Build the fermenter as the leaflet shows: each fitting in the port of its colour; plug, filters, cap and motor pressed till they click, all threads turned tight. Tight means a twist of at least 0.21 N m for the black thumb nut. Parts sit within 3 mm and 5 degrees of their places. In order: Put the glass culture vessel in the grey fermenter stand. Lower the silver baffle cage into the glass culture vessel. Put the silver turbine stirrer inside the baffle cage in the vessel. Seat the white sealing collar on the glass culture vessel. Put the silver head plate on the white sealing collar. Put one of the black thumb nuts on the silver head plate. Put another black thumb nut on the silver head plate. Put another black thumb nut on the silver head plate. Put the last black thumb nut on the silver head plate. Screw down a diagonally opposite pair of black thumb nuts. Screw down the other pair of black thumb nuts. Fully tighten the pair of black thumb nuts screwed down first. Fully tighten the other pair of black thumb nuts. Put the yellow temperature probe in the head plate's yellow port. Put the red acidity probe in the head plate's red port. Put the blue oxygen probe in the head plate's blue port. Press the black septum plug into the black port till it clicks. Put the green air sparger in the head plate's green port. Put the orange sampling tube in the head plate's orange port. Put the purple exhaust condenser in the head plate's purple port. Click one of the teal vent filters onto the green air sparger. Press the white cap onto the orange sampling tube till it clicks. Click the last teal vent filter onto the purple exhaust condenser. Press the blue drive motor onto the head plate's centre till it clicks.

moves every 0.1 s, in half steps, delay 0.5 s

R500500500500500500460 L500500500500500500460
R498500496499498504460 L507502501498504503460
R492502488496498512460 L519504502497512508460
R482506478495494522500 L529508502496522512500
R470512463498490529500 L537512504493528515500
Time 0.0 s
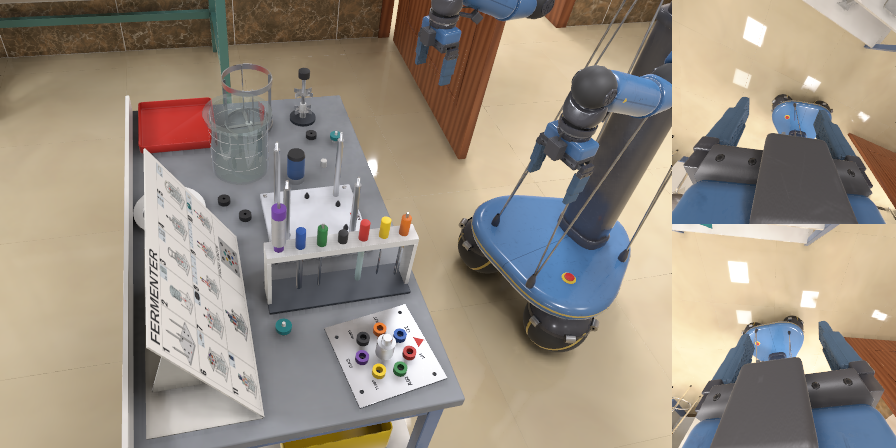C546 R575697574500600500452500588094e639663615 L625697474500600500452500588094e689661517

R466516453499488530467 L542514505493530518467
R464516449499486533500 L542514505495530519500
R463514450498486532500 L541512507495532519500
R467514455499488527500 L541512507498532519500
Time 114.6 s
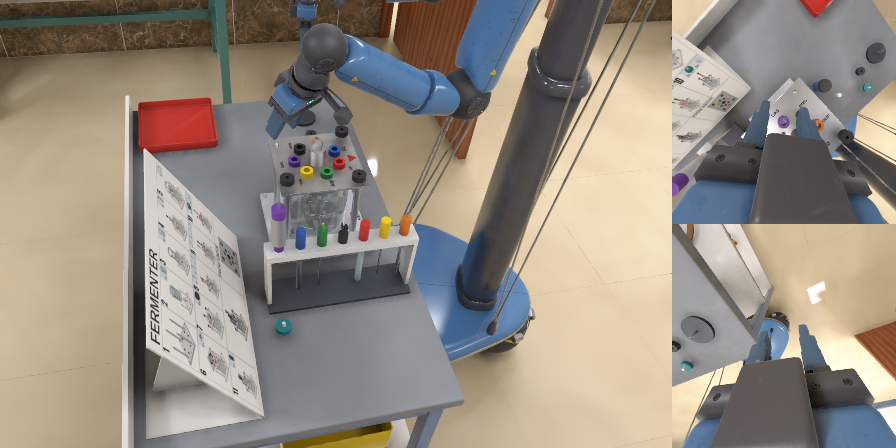C546 R494715629500600500503500600042e571654607 L486676479469591528568500574040e572655488

B492503505
B480508514
B467513522
B457516527
B452517530
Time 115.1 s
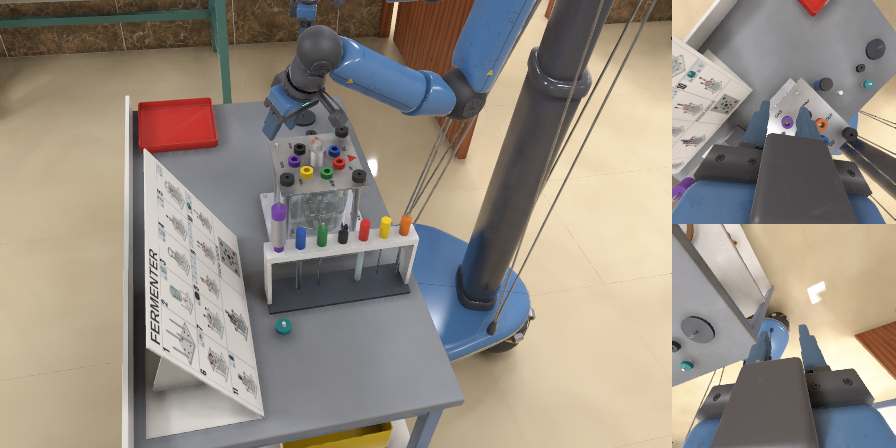C546 R494715629500600500503500600042e571654607 L485675479470591529569500573040e571655487

B453517531
R502500502 B458515527
B468511521
B482506513
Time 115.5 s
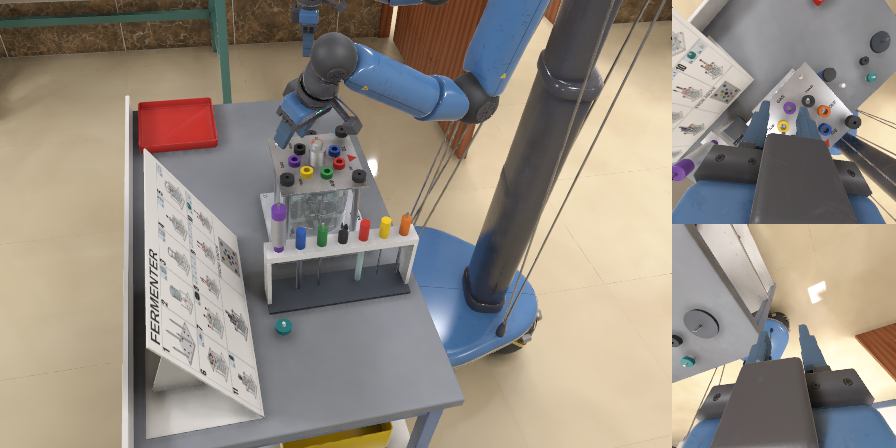C546 R497716621501600499499501600042e576654602 L494676471469591527566500575040e581655482

B495505508
B506513513
B513526527
B516537539
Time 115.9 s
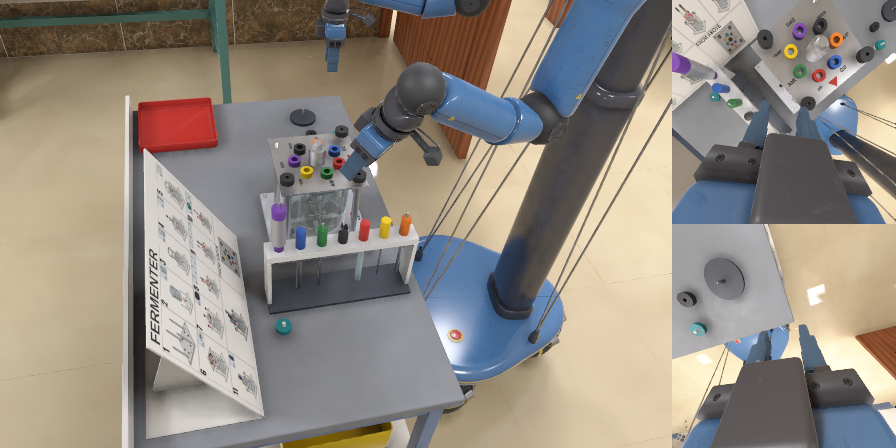C546 R514714601499600500490500599042e592654590 L525675451466590525559500581040e607655472

B517541543
B515537537
B510524525
hold
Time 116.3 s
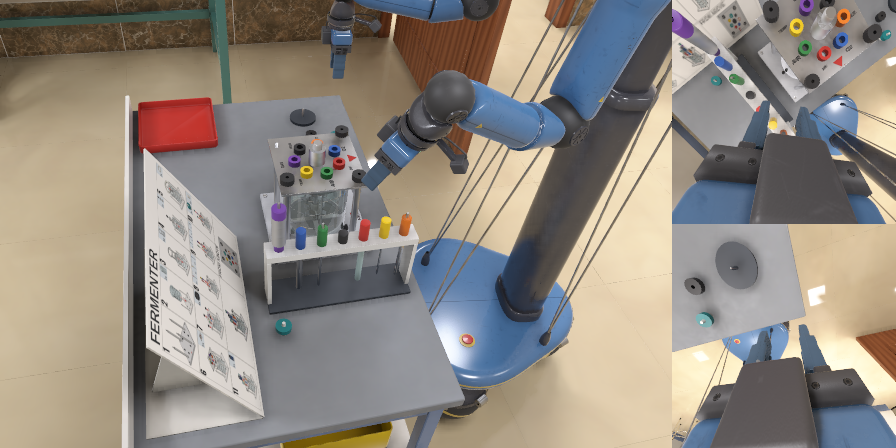C546 R513715592500600499485501599042e591654580 L531675443465591522555501584040e614655463

hold
hold
hold
hold
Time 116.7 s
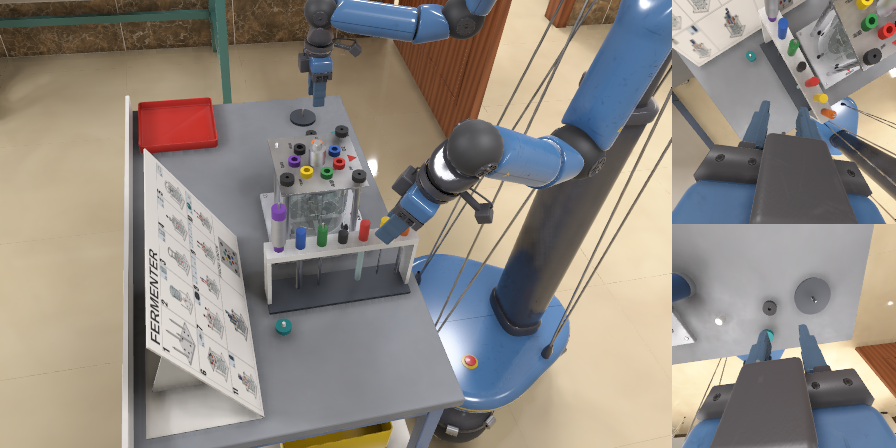C546 R502714556500600501473499596042e582654558 L537677409462591520544499590040e617655444

hold
hold
hold
hold
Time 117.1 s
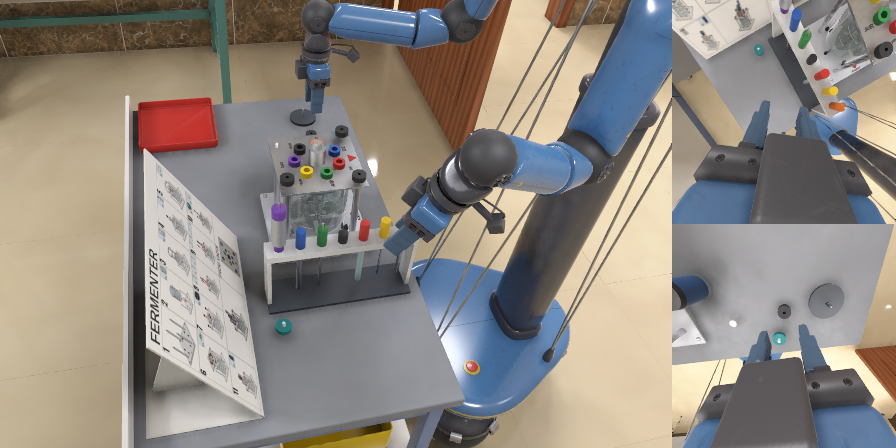C546 R502715557500600500472500596042e582654559 L538675412462591518544500590040e617655445

hold
R499522506 B500500500
R499546502
R500560500
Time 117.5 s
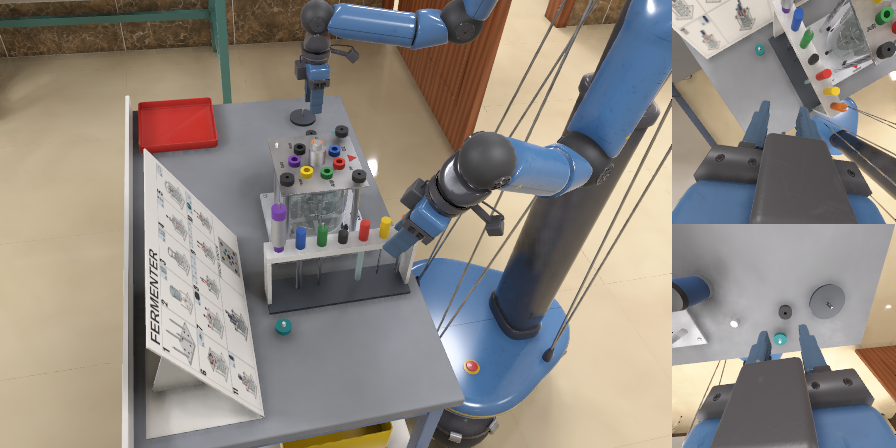C546 R501714555500600501472499596042e581654558 L538676409462591519544499590040e617655444

R499566502
R499568506
R501562507
R500546504
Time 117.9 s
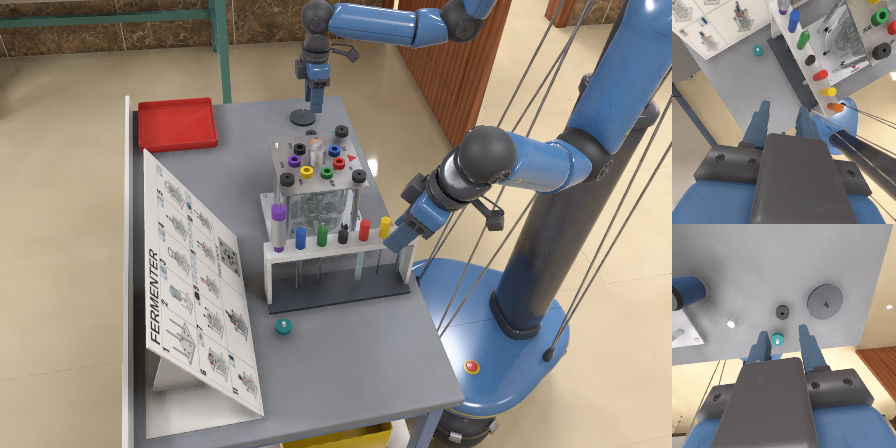C546 R502718557500600499472500596042e581654559 L538675411462591518544500590040e617655445

R502530501
R501514498
hold
hold
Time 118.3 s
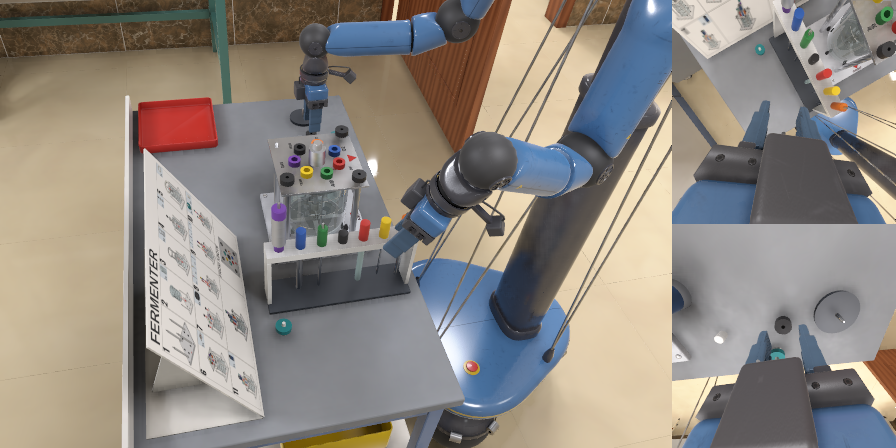C546 R501731557500600500472500596042e579653559 L538676410462591519544500590040e617655444

hold
R501500503500502500460
R499500502500502500460
R500500500500500500460
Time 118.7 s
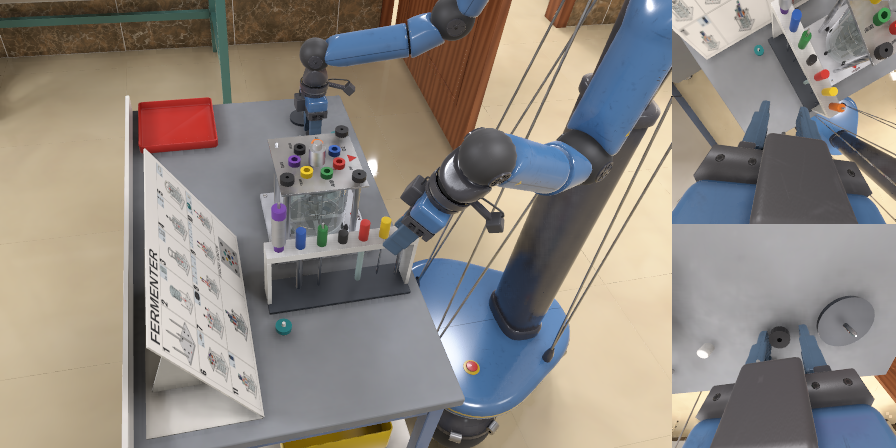C546 R501739558500600500472500596042e576652559 L538675410462591518544500590040e617655445

hold
R501498498500500500464
R500498500
hold
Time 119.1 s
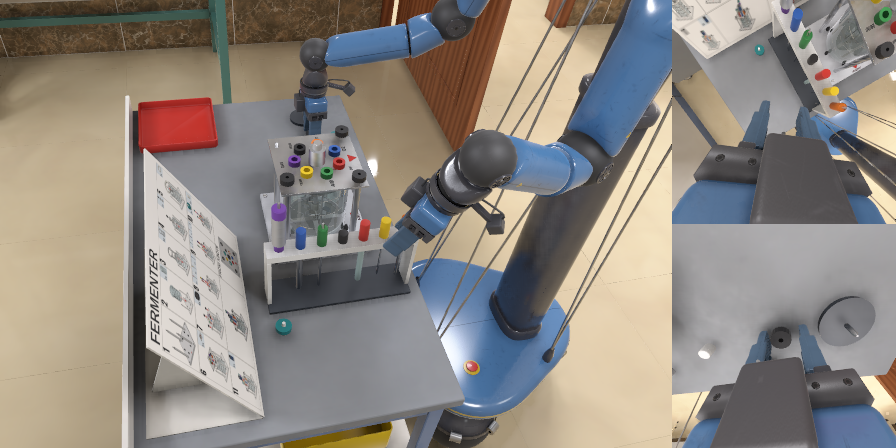C546 R501739558500600500473500596042e576652559 L538675410462591518544500590040e617655444

hold
hold
hold
R499474493500482500500 L494502513498474499503
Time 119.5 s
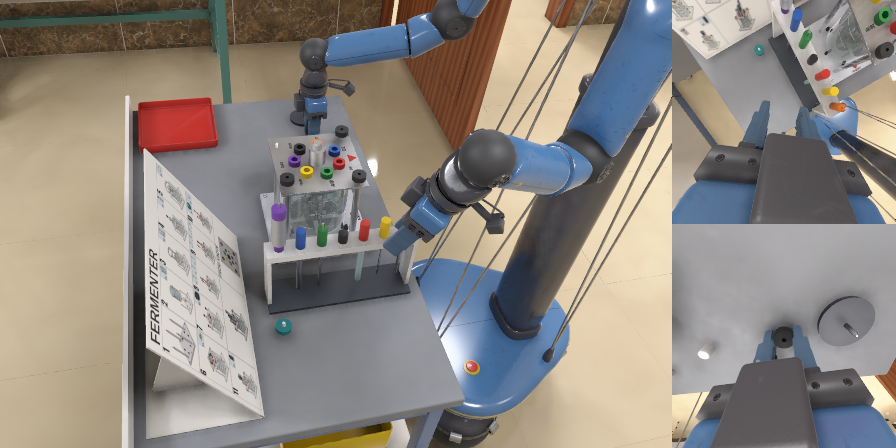C546 R501739558500600500473500596027e576652559 L538675410462591518544500590040e617655444

R496448485500460500500 L490504526497448497500
R491436465500434500500 L491504540498428495500
R489436447498412499500 L490504548498414495500
R483436435498402499500 L488506552502408495500
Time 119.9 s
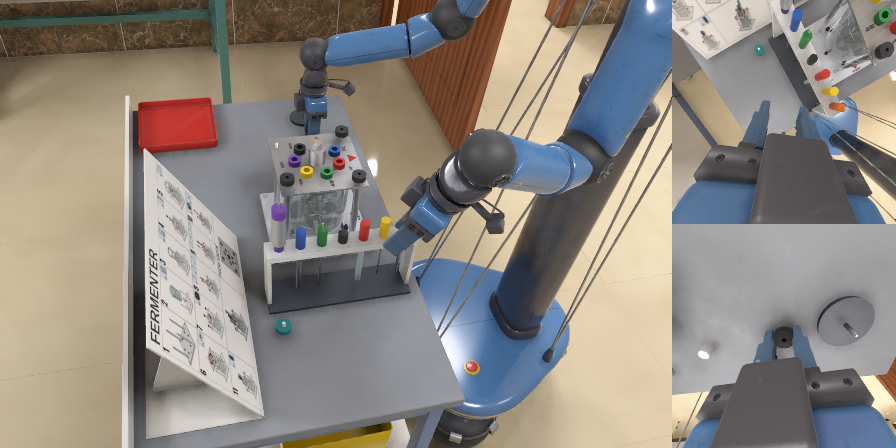C546 R501739558500600500473500596027e576652559 L538675410462591518544500590040e617655444

R481438430501400498500 L485506553508406497500
R480440427501400498500 L487506553512406499500
R480442427500402500500 L489508554513406499500
R481442426500398500500 L489508559519404502500
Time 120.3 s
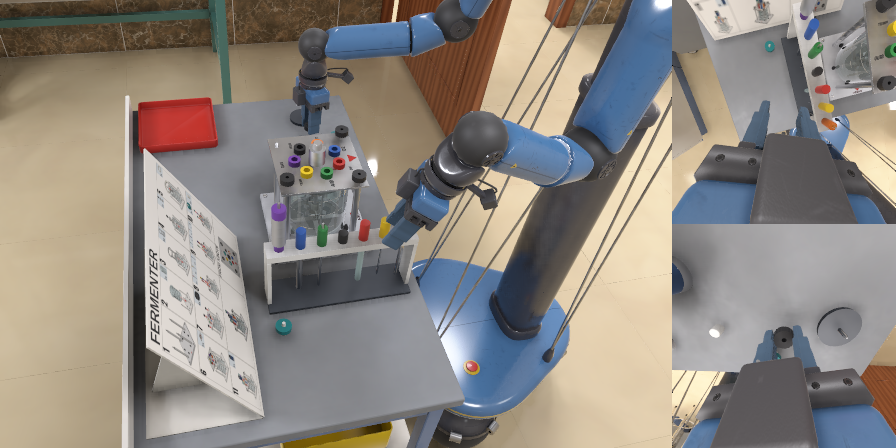C546 R500728552500600500439500579027e578653557 L536676417461592500502501600040e623656451

R481438424498394499500 L488506565524402504500
R480436423498392499500 L488506567526400505500
R479436420500390500500 L487508569530400507500
R478440418500390500500 L487510569532400508500
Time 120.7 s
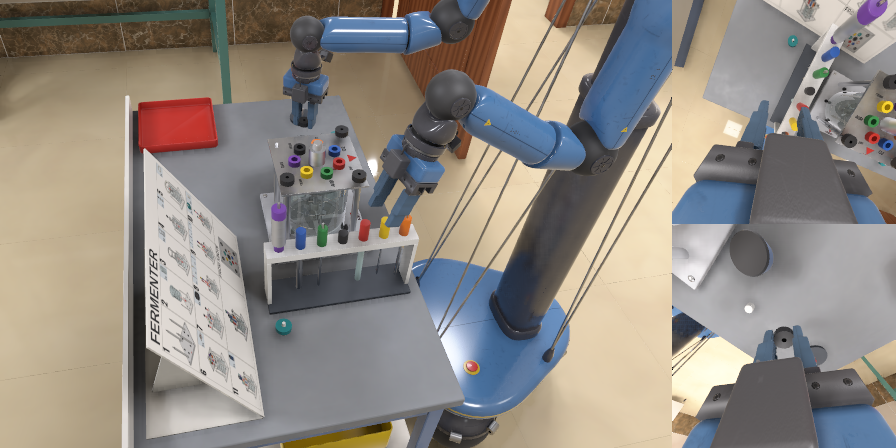C546 R496716539501600500403500524027e574651553 L534678427470594482443497582043e622656453

R477444413500390500500 L487510569534400507500
R478454416500394500500 L484510570532400506500
R479468419500402500500 L485514568530400507500
R481482430498418499500 L486522562528406506500
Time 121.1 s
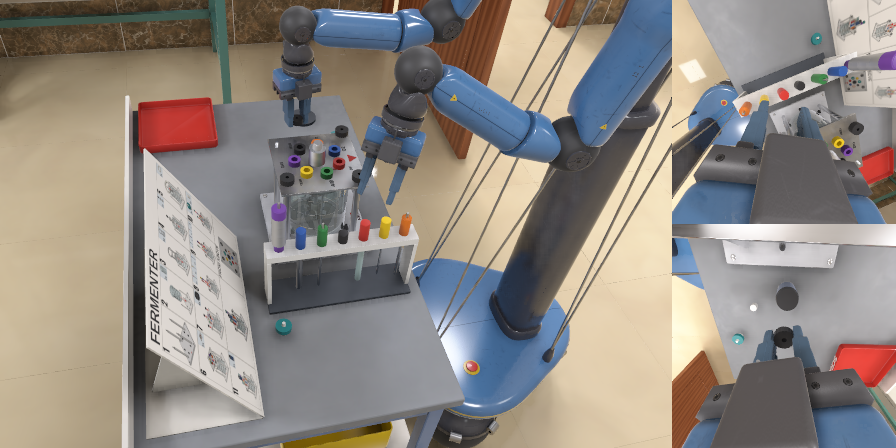C546 R491700520500600500422501438027e565647545 L530679443484597480402486511043e612655455

R486496448498442499500 L489532545522416505500
R492504468499464502500 L494536528512438497500
R497502488499484502500 L503538512504470482500
L505528504499492478500
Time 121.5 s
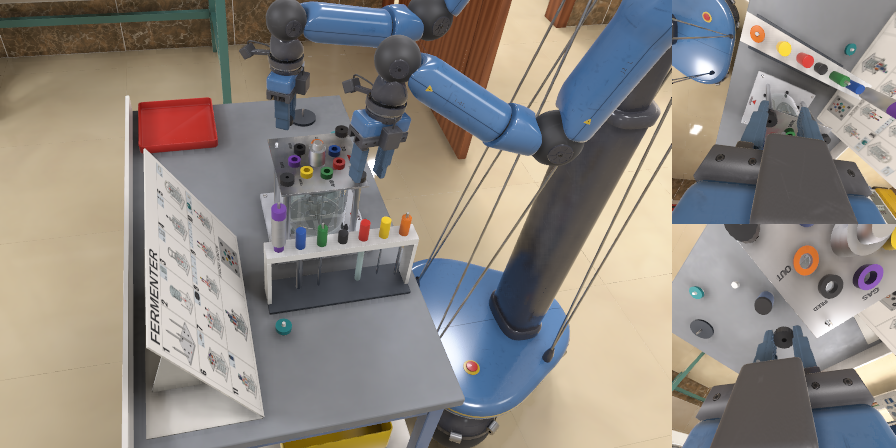C546 R486689501500600501492501400027e556639534 L527682459489599494424488436043e607653457

L504512502
hold
hold
hold
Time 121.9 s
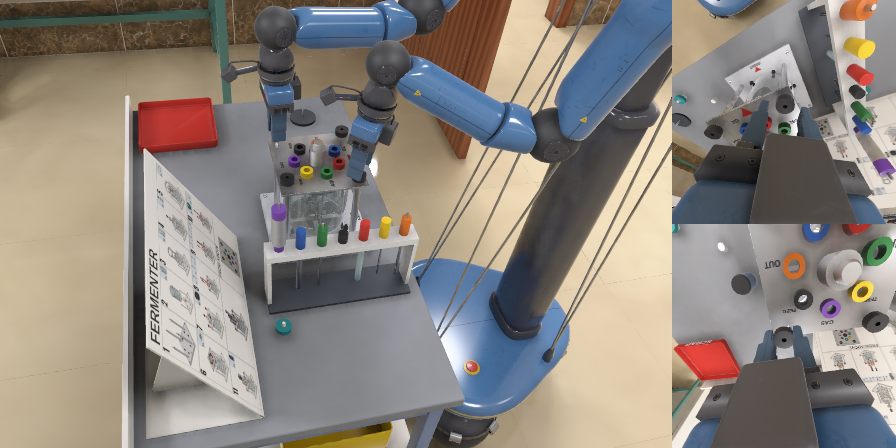C546 R484689491500600501531501405027e553635530 L525689467492600501468498405043e605653458

hold
R502510496 L500500500
R501520492
R501522494
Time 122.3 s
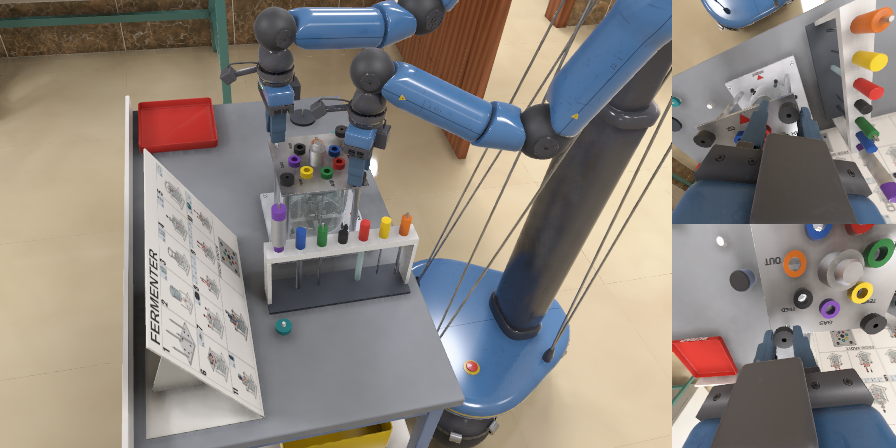C546 R483689491500600501531501405027e553635530 L526692467500600500469500405043e603652458

R499518497
hold
R501520498 L496502498501500498500
hold
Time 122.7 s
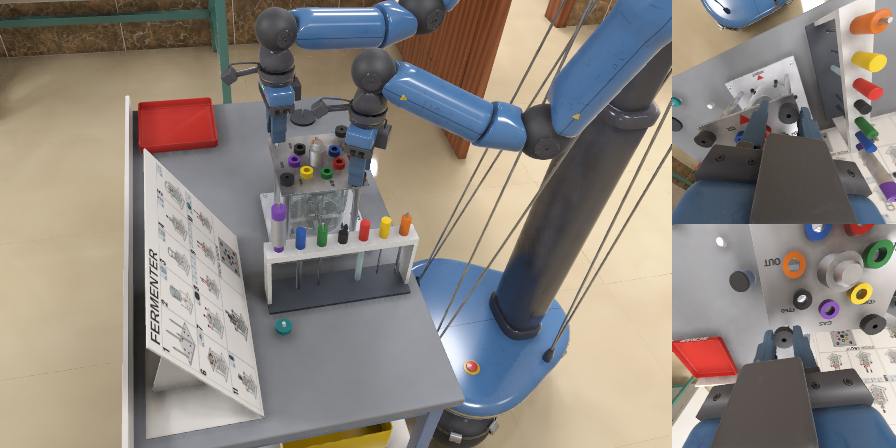C546 R484689490500600501531501405027e553635530 L526692467500600500469500405043e603652458

hold
R501508498
R501496498
R501490498
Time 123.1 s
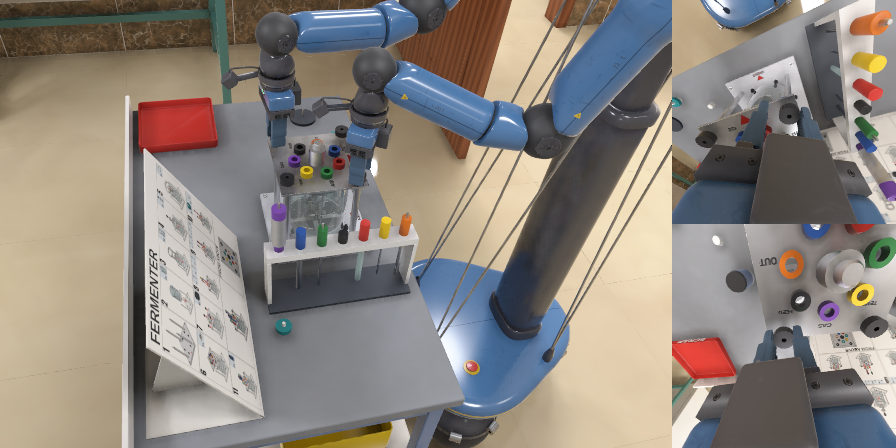C546 R484691490499600500531501405027e553634529 L526692467499600500469500405043e603652458

R500484500 L500498500
R502486501
hold
hold
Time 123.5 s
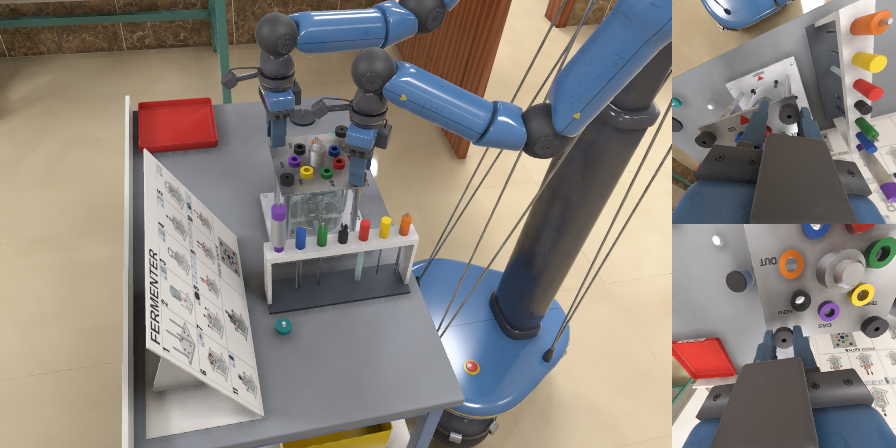C546 R484691490499600501531501405027e553635529 L526692467500600500469500405043e603652458

hold
R498512499
R498522499
R498522499
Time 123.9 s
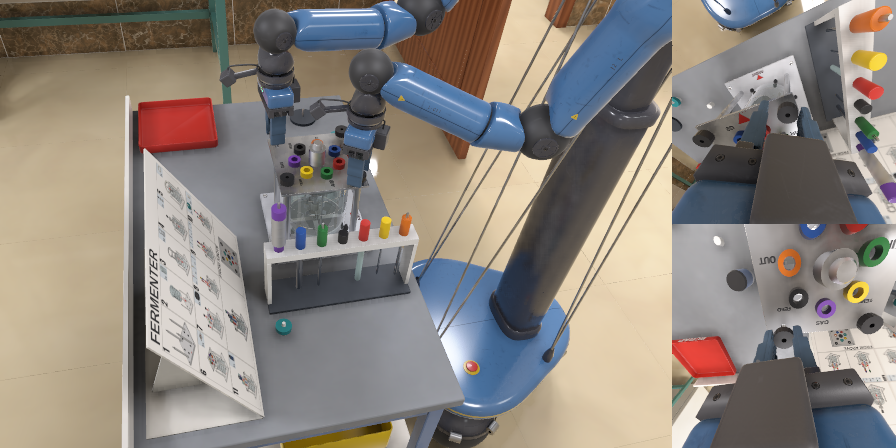C546 R483689489500600501531501405027e553635529 L526692467500600500469500405043e603652458

R500516500
hold
R499502502
hold
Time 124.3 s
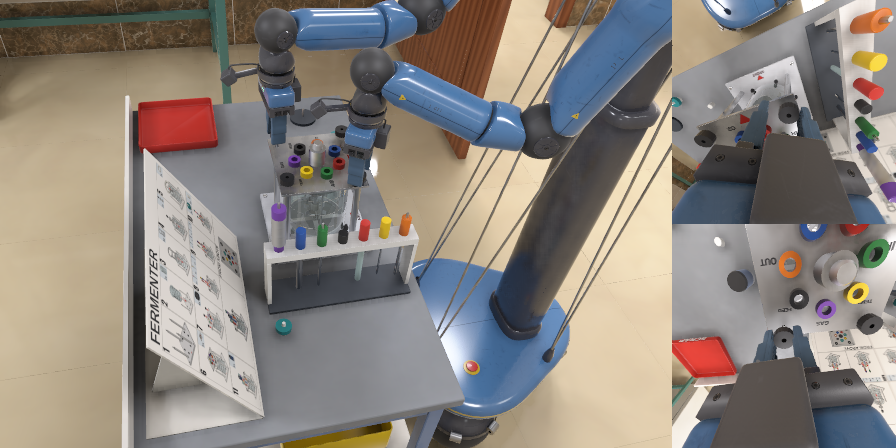C546 R484689490500600501531501405027e553635529 L526692467500600500469500405043e603652458

hold
R499502502500524500500 L500500500500500500460
R499502502500554500500 L500500500500504500460
R499502502500580500500 L500500500500526500460
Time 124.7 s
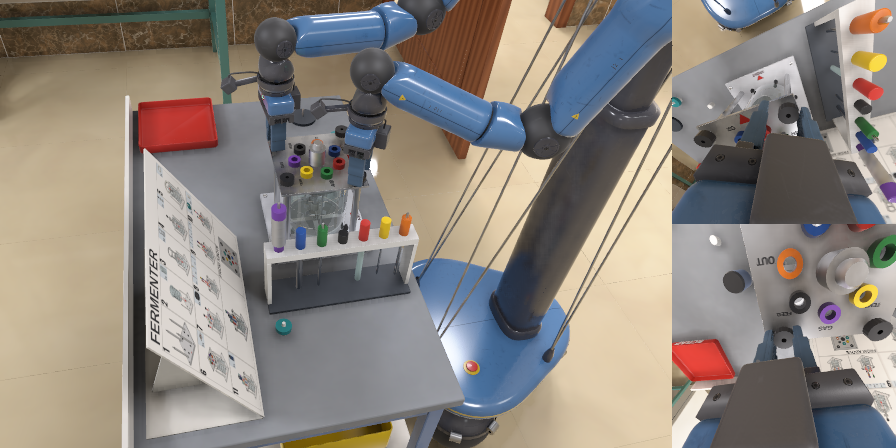C546 R483693489500600501531501405027e553635529 L526692467500600500469500405043e603652458

R499502502500600500500 L500500500500552500500
R498502499499608502500 L500500504500580500465
R499502497499610502500 L501500512501600498500
R498502499499610502500 L501500512503608499500
R497502497499610502500 L501500512503610499500
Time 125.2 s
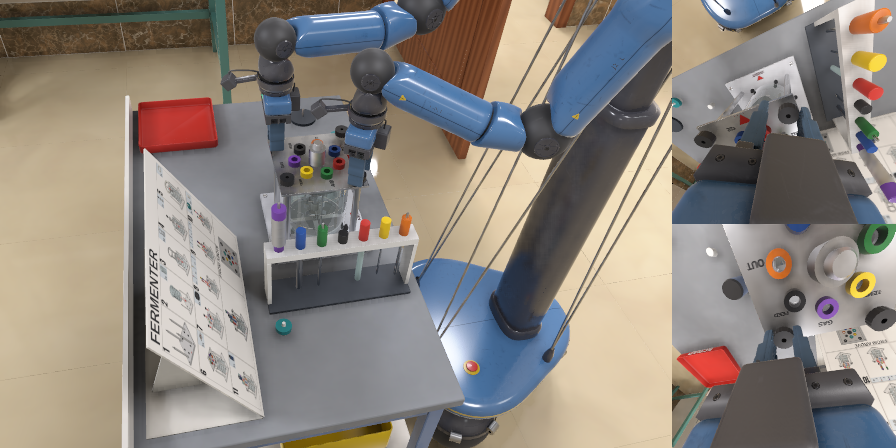C546 R483693489500600501505501400027e552634529 L526692467500600500465500406041e603652458

R497502497499610502500 L501500512503612499500
R495502496498610504500 L501500512503612499500
R495502496498610504500 L500500511503610499500
R495502496498610504500 L500500511503610497500
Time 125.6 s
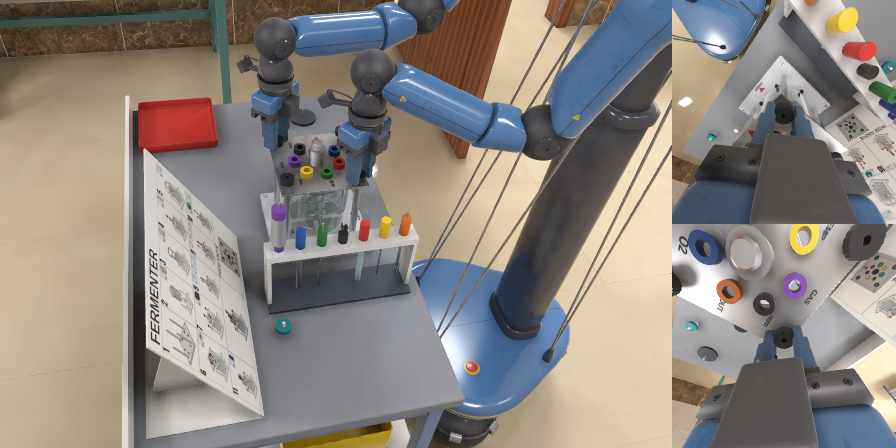C546 R484693490500600501430501428027e553635529 L526692466500600499417500444026e603652458

R494502495498610504500 L500500511502612496500
R493502497498610504500 L500500511501612498500
R491502496498608504500 L498500510503610499500
R491502496498610505500 L497500512503610499500
